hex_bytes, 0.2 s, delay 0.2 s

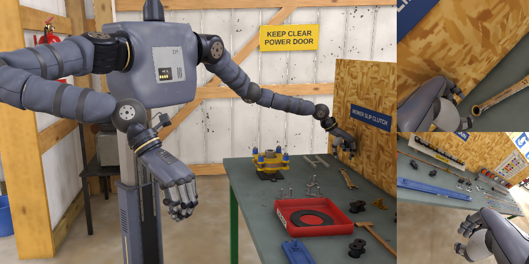R -52 331 666, -1 100 1, 86 1 -51, 17, tips 15 31 125, 21 63 126, 4 63 125, -12 63 122, -28 65 110. L 619 482 1434, 0 100 0, -99 0 15, 23, tips 16 -20 124, 15 -74 125, 6 -43 74, -10 -41 64, -22 -40 58. Base. Camera 553, -1 24 97, 100 3 0

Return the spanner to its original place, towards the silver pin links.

800800800800800800D318008008008008008008008008008008008008008008007D7830741800800800A007FE8748007FF79380180080080080080C803800800800800800800
